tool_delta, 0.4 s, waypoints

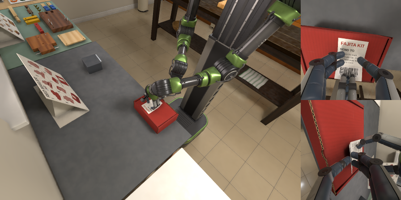R 115 759 573, -58 64 -50, -49 -77 -42, 0, tips 0 -7 145, 12 8 147, -12 7 147. L 66 760 534, 3 100 3, -66 0 75, 30, tips 0 24 146, 12 -23 146, -12 -23 147. Base. Camera 864, 7 80 59, 100 -8 0

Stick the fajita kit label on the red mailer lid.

R500501501499500500511t500491500i500507500m500508500 L498500512500500500499t500500500i500500500m500500500 B500500500
